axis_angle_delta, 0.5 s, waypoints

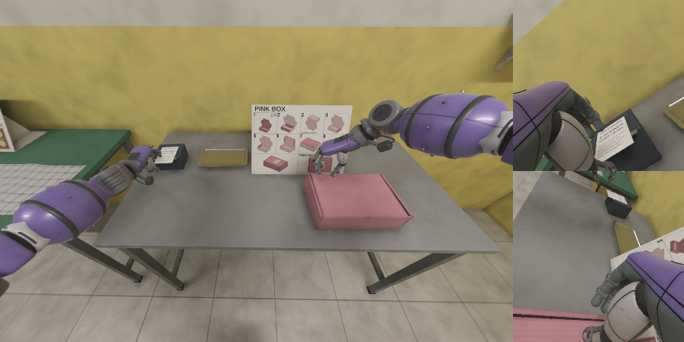R 546 -236 170, -9 -4 -100, 41 91 -7, 26, tips 15 27 125, 21 68 125, 4 68 125, -13 68 122. L 650 392 121, 55 3 -83, -83 -5 -55, 40, tips 15 -19 125, 21 -75 125, 4 -74 125, -13 -75 122. Base. Head 0 45. Camera 138 0 581, 71 0 -71, 0 -100 0

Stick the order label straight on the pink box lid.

right position: 0.0 0.0 0.0; rotation: 0.48 -0.55 -0.68 0.1; gripper: 2.6; thumb: 0.0 0.0 0.0; index: 0.0 0.0 0.0; middle: 0.0 0.0 0.0; ring: 0.0 0.0 0.0
left position: 2.4 1.1 -3.4; rotation: 0.08 -1.00 0.01 15.5; thumb: 0.0 0.0 0.0; index: -0.1 0.0 0.0; middle: 0.0 0.0 0.0; ring: 0.0 0.0 0.0
base: 0.0 0.0 0.0
